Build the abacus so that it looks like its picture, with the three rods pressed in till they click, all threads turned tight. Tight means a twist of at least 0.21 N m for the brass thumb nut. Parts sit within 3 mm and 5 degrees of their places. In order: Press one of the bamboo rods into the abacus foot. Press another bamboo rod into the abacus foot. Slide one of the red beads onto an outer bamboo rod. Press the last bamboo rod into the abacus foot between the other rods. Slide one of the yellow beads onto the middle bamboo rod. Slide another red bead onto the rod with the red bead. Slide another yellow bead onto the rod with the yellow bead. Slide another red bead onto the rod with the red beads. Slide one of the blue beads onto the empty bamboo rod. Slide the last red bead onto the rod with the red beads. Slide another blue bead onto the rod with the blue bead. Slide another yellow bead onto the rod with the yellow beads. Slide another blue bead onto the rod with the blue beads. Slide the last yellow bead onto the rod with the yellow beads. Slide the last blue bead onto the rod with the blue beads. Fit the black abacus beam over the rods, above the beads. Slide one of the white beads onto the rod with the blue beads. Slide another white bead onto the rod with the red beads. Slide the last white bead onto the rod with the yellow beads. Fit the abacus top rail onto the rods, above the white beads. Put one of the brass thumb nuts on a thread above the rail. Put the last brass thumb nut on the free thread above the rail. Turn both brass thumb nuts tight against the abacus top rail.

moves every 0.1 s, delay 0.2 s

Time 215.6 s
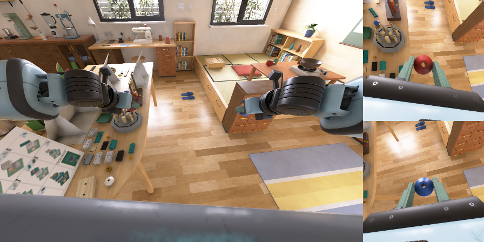C544 R565577348494574567600500510042e635536272 L452577353512574566598500482042e376528284 E503545

B553467520
B556465521
B559464522
B560464523
B560464523
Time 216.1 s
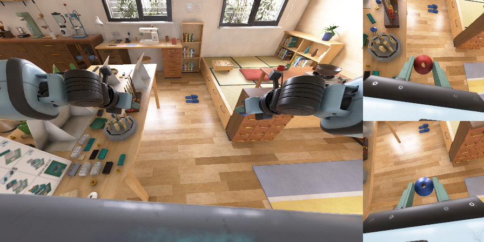C544 R565577348494574567600500510042e636536276 L452577353512574566598500482042e377528286 E503545

B559463523
B557464522
B555466521
B552468519
B547471518
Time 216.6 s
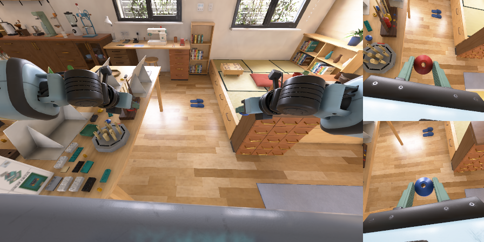C544 R565577348494574567600500510042e634536272 L452577353512575566598500482042e375528283 E503545

B542474516
B537477514
B531480512
B524484509
B518489507
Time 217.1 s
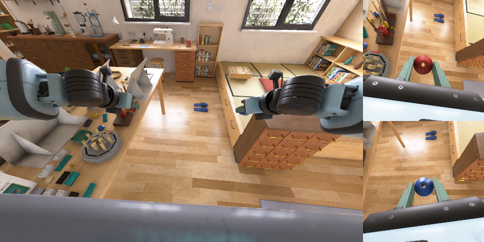C544 R565577348493574567600500510042e634536272 L452577353512575566598500482042e375528283 E503545

B511494504
hold
B501498502
B503496505
B506493509
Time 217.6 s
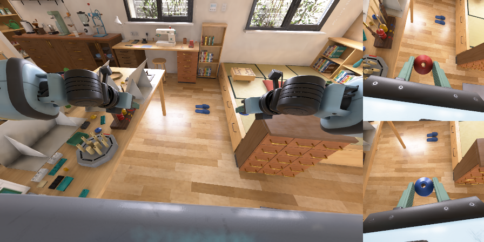C544 R565577348493574567600500510042e634536272 L451577353512575565598500482042e375527283 E503545

B510491512
B512489516
B514486519
B516484522
B519482525
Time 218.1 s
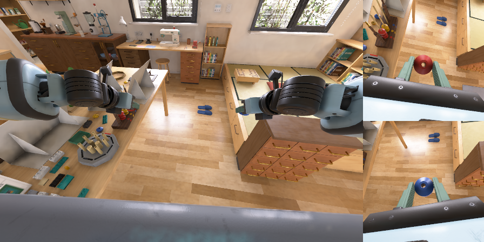C544 R565577348493574567600500510042e634536272 L452577353512575566598500482042e375528283 E503545

B521480528
B523478531
B525477534
B528475537
B529473539
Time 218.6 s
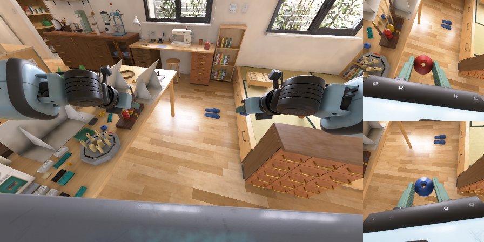C544 R565577348494574567600500510042e634536272 L452577353512574566598500482042e375528283 E503545

B531471541
B533469544
B534468546
B536467548
B537466550
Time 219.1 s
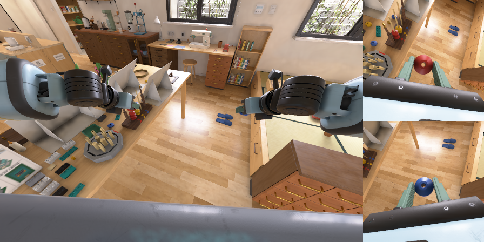C544 R565577348494574567600500510042e636536276 L452577353512574566598500482042e376528283 E503545

B538465551
B539464552
B541463554
B542463555
B542462556
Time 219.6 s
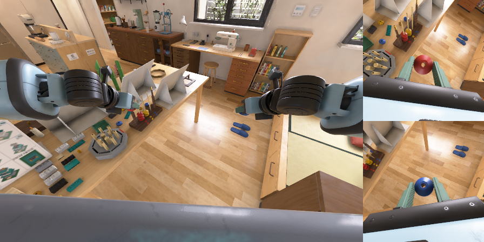C544 R565577348494574567600500510042e635536272 L452577353512574566598500482042e375528284 E503545

B542462555
B542462556
B542461557
B542461556
B542462555
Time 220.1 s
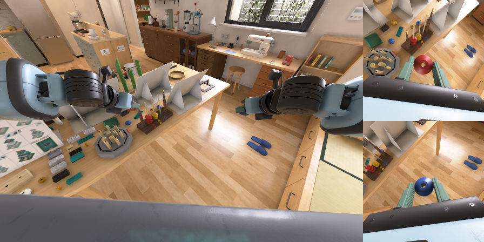C544 R565577348494574567600500510042e634536272 L452577353512574566598500482042e375528284 E503545

B542462555
B542462555
B541463554
B540464553
B538465551
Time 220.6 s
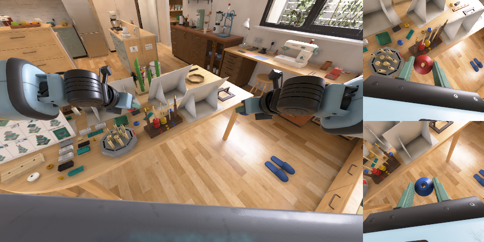C544 R565577348493574567600500510042e634536272 L452577353512574566598500482042e375528283 E503545

B537466550
B536467548
B535468546
B533469544
B531471542
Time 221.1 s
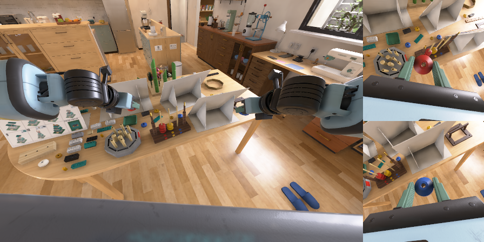C544 R565577348493574567600500510042e634536272 L452577353512574566598500482042e375528283 E503545

B529473540
B527475537
B526476535
B524478532
B521480528
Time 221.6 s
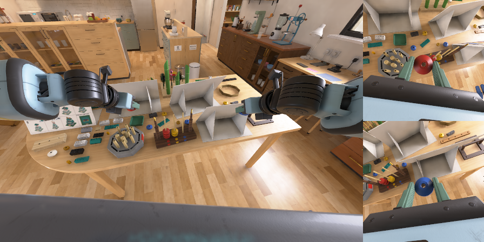C544 R565577348493574567600500510042e634536272 L452577353512574566598500482042e375528283 E503545

B518482525
B516484522
B514486519
B512488516
B510491513
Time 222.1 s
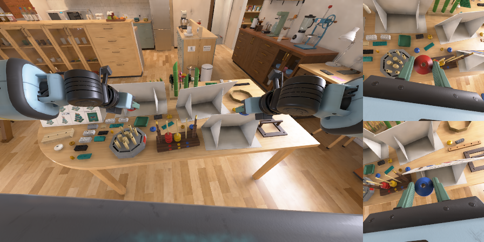C544 R565577348493574567600500510042e634536272 L452577353512574566598500482042e375528283 E503545

B507493510
B504496506
hold
hold
hold
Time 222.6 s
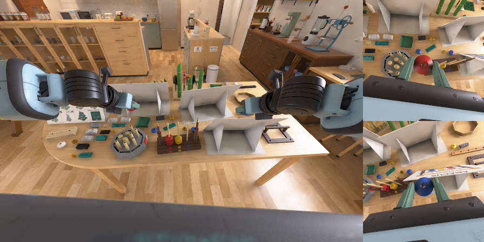C544 R565577348493574567600500510042e634536272 L452577353512575566598500482042e375528283 E503545

hold
hold
R479500506501500500500
R458500511502499500500
R449502513
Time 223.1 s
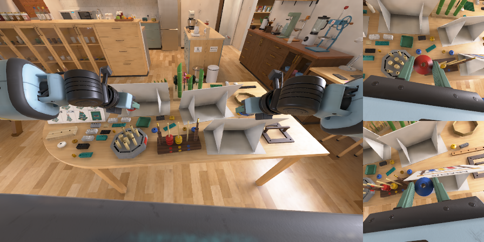C544 R565577348493574567600500510042e634536272 L452577353512574566598500482042e375528283 E503545

R451505513502499501500
R454511511
R459518510502499501500
R462527509502498500500e469512524
R464534509502498500500e470516521
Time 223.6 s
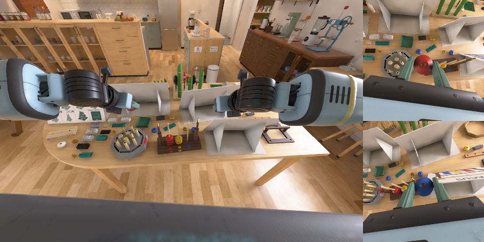C544 R541580354492572569599500511042e618536291 L452577353512575566598500482042e376528283 E503545

R466537509502499501500
R467538508502499501500
R468538508503499501500
R470536507
R481522505501499500500
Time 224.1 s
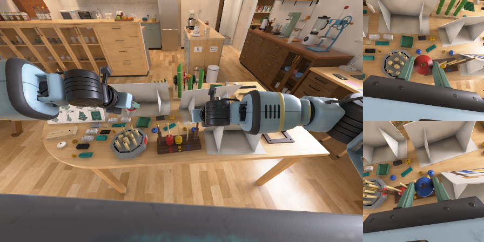C544 R522597359490570571599500513042e601546302 L452577353512574566598500482042e375528283 E503545

R493508502
hold
hold
R497502516
R494505530
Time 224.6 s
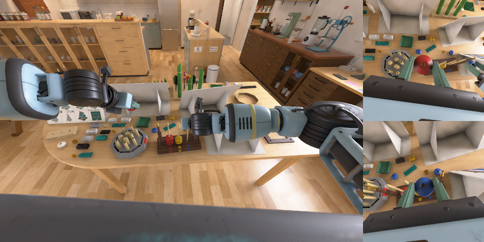C544 R513607361489568572599500515042e592553305 L452577353512574566598500482042e376527283 E503545

R495512523
R498520508
R501534500
R500547500
R500554500
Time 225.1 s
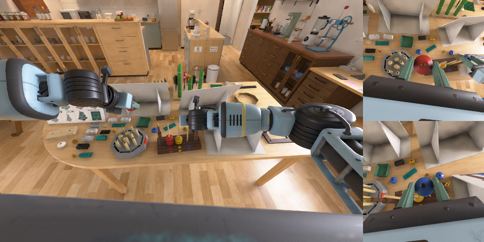C544 R512612369490569572599500514042e588556305 L452577353512575566598500482042e376528283 E503545

R500555500
R500551500
R500542500501500500510
R500525500
hold
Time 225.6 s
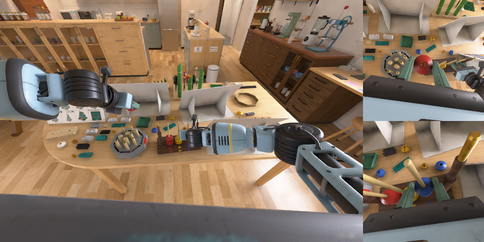C544 R512640370489569572599500515042e583572303 L452577353512575566598500482042e375528283 E503545

hold
hold
hold
hold
R503485484e512489501
R505469469
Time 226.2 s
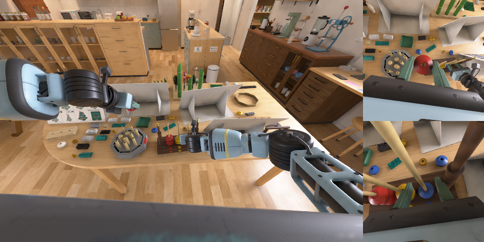C544 R512646370489568573599500515052e581576302 L452577353512574566598500482042e375528283 E503545

R505458470
R504457478499501500507
R502452489498501500500
R500449497
R500446500498501500500
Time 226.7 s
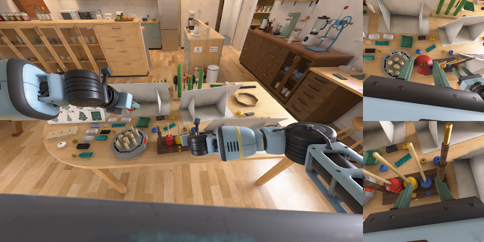C544 R514630358490568573599500514058e590567303 L452577353512574566598500482042e375528284 E503545

R501446500 L503502500500499500500
R503449499 L517515501498496500500
R508453499498501499500 L532529502496492500500
R517460498e515471496 L541536503495489501500
R525467496498501500500 L542535503495489501500
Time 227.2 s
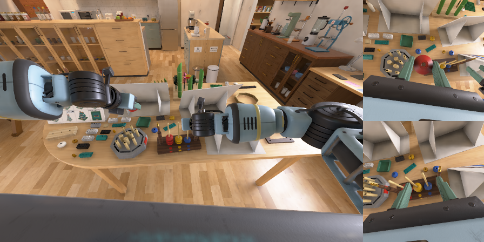C544 R515602357490570571599501513059e594552304 L454579353511575565599499484042e378528287 E503545

R535475494 L541535502495489500500
R542480492499501500500 L540535502495490500500
R547485490498501500500 L540536502495490500500
R550487490 L538533501495490500500e550516520
R551488490498501499500 L524521500
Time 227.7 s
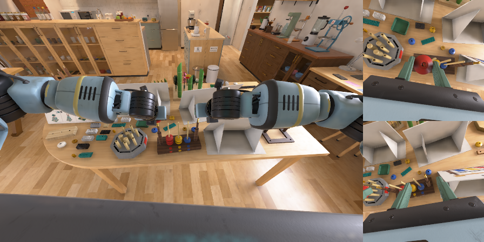C544 R530586354492572569599501511059e608541298 L476599355498581558600499505042e404534307 E503545

R551488490 L508506500499498500500
R550487490499501500500
R547488490499501500500
R529493494 L500500500
hold
